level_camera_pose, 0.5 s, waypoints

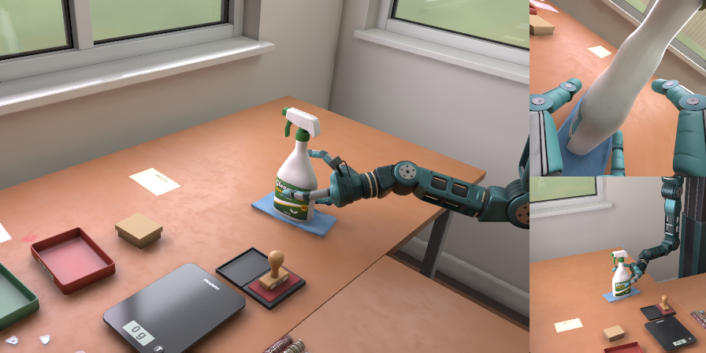R 135 616 1070, -82 26 51, 52 0 85, 114, tips 0 -67 152, 55 32 152, -56 32 152. Camera 703, 4 49 87, 100 -7 0
R534654518418526551552500585114t500500500i500500500m500500500

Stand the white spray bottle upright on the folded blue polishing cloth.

R540651514418529550552500585118i502502500m498502500
